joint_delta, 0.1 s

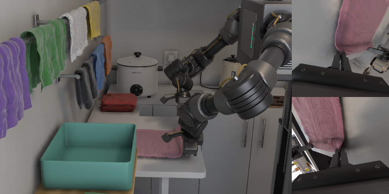R joints 38 27 -65 113 -63 -27 -34, 365 -12 24, 0 62 -79, 0 -79 -62, 5. L joints 60 60 -99 117 -35 -3 -47, 365 216 26, 0 -62 -79, -1 -79 62, 6. Torso joints 843. Base. Camera 497 1540 645, 2 -95 -30, -100 -2 1

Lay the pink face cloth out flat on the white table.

R502498500500499499503507 L504498500502493498507504 B500500500
